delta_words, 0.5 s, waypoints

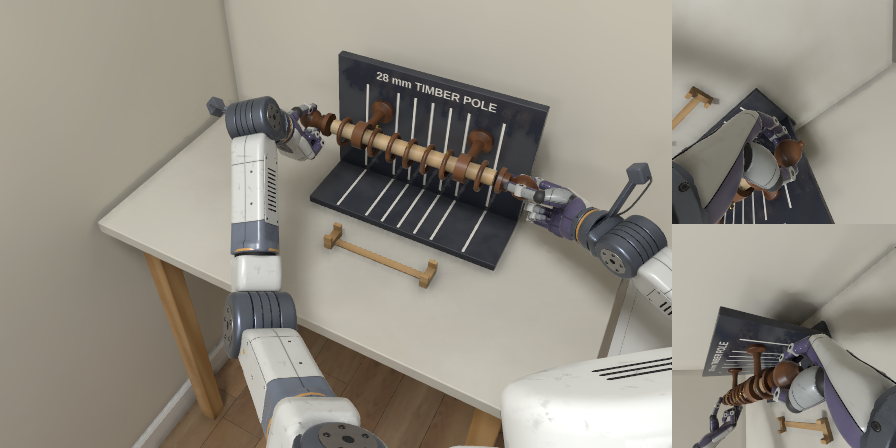R 289 686 767, -86 0 50, 42 53 73, 21, tips 14 29 123, 24 64 124, 7 66 125, -10 40 63, -21 39 56. L -60 684 961, 50 8 86, 4 -100 7, 33, tips 15 -24 124, 24 -73 125, 6 -72 124, -9 -40 62, -21 -40 56. Base. Camera 866, -1 71 70, 100 2 0

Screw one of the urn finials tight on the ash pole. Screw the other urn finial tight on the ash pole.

R away 1 tipnear 42 ccw 1 tipleft 24 close 15t503518495i499494499m499490497r500501495l500501496 L right 2 down 5 tipaway 41 tipright 24 close 14t502482495i498510498m500509498r499499495l500500496 B500500500
